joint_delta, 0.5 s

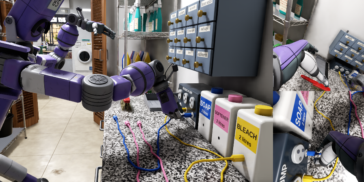R joints 108 35 -67 75 -133 91 -14, 709 -253 52, 71 21 -67, -31 -76 -57, 13, tips 14 26 124, 15 65 126, 7 45 65, -10 41 59. L joints 99 64 -8 105 91 -85 73, 499 276 388, 27 -82 -51, -95 -30 -2, 96, tips 15 12 123, 21 -106 124, 4 -106 125, -13 -107 122. Torso joints 343. Base. Camera 237 -1006 338, 33 92 -21, 94 -33 2

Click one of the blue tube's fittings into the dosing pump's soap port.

R495507499513497495502488t501508501i500492500m499499509r500499507 B500500500
